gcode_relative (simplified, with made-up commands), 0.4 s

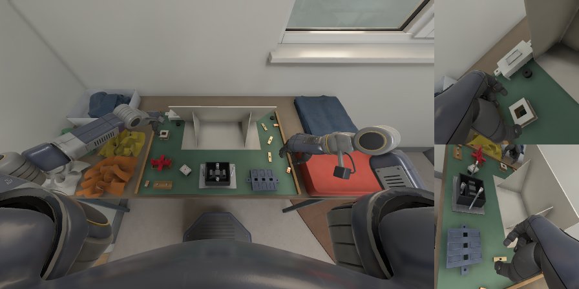R 341 -267 987, 0 0 -100, 57 82 0, 18, tips 15 24 125, 16 70 126, 6 43 74, -10 40 66, -21 39 59. L 568 291 882, -1 0 -100, -100 8 1, 38, tips 15 -10 125, 15 -84 125, 6 -44 74, -10 -41 66, -21 -39 59. Base. Head 0 58. Camera 102 0 1474, 53 0 -85, 0 -100 0

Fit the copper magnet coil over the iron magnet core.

T1 G91 G1 X0.0 Y0.0 Z0.0 A0.0 B0.0 C0.0 S17.4
T2 G91 G1 X0.6 Y-0.1 Z-13.4 A-0.4 B-0.2 C1.4 S38.3
